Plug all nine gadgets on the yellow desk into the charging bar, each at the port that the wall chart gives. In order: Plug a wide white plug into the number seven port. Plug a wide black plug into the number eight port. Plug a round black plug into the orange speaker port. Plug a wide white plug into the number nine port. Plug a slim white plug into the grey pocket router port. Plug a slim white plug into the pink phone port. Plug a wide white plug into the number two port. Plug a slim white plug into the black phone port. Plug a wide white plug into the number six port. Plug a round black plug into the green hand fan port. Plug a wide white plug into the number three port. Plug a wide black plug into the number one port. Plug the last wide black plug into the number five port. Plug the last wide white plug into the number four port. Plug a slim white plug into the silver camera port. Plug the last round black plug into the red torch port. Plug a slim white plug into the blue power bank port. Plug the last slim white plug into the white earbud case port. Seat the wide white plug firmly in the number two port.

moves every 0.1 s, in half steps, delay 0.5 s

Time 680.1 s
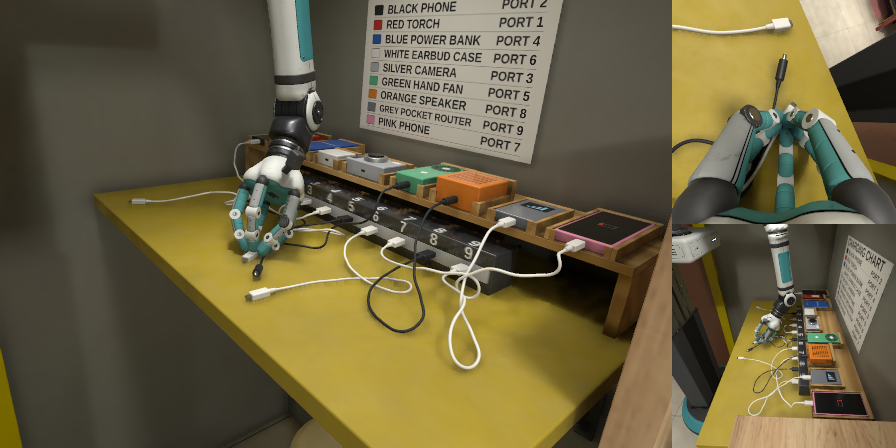C520 R473572418481576438417520551008t500486647i508497644m507510646r497509644l493493644e466425441

R498482496t500502499i500500501m499497499r499498500l499503500
R500480496i499500500m499496498l500504499
R500480496t500504498i498501499m498495497r500496499l502504499
Rt500505497i497501498m497494496r502495497l504504497
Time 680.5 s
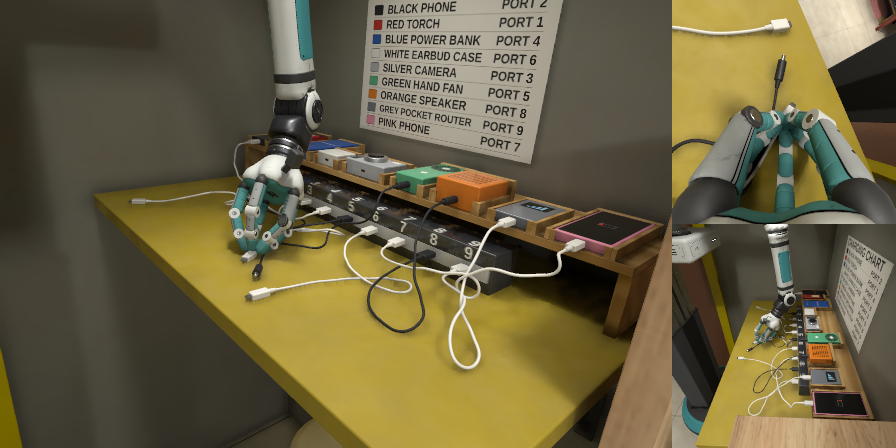C520 R473571418480576438417520551006t500488646i507498644m506510646r496509644l493494645e466423441

R498496498t500506497i496501498m496493496r503494497l505504497
Ri495502497m495492495r503493496l506504496
Rt500507497r504493496l507504496
Rt500501500i503499502m501500500r498500501l498501501
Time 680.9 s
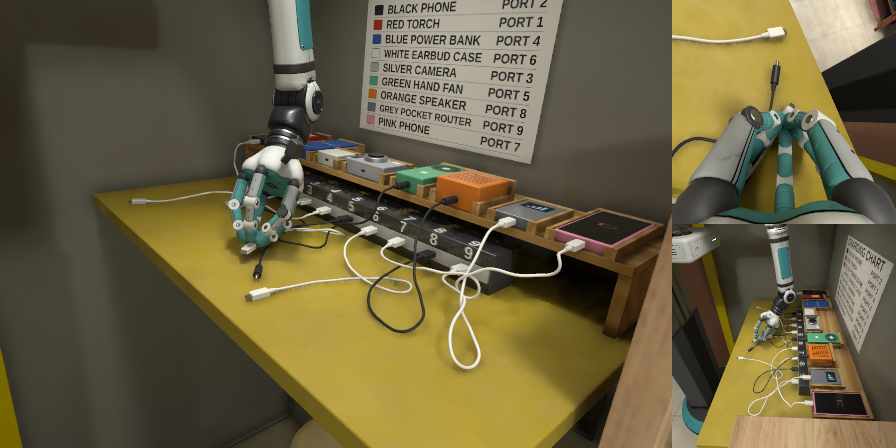C520 R472567418480576438417520551008t500487646i508497645m506510646r495510645l491495645e466419441

R500498496t500503498i499500499m498496497r501496498l503503498
R503494488500494500500t500507496i494502496m494492495r504492495l508504495
R505490476498488500500t500502499i502499501m500499500r500499500l500501500
R506484460496478502500t500504498i498501499m497496498r502495498l504503498
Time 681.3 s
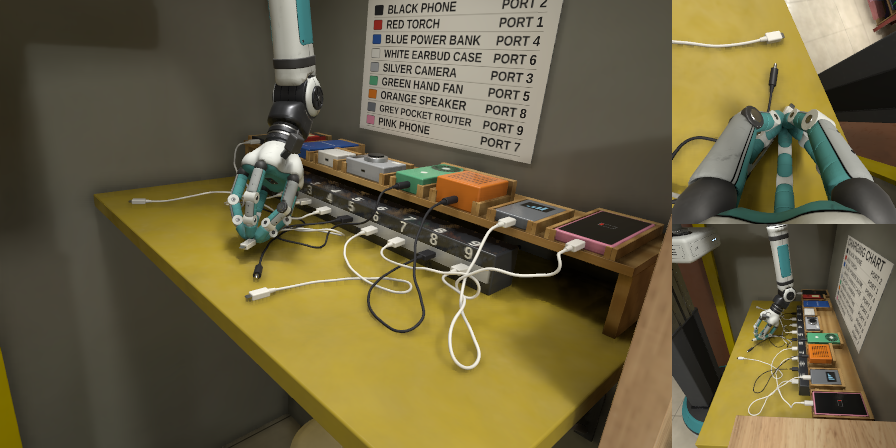C520 R472566418480576438417520551008t500488646i507498644m507510646r494510646l490495646e465419441

R512478447494468501500t500507496i494502497m495493495r505492495l508504495
R513474441492464499500t500504498i498501499m497496497r502496497l504502498
R512476443492464499500
R515476455492464499500
